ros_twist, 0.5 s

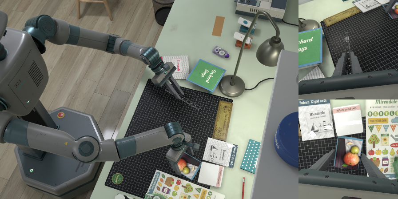R 838 -45 18, 20 -5 -98, -24 -97 0, 99. L 714 288 19, 62 -20 -76, -30 -95 0, 18. Camera 963 -573 1497, -22 46 -86, 94 33 -7

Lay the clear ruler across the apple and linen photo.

right_twist: {linear: {x: -0.002, y: 0.000, z: 0.018}, angular: {x: 0.00, y: 0.00, z: 0.00}}
right_gripper: {position: 0.099}
left_twist: {linear: {x: 0.000, y: -0.001, z: 0.037}, angular: {x: 0.00, y: 0.00, z: 0.00}}
left_gripper: {position: 0.010}
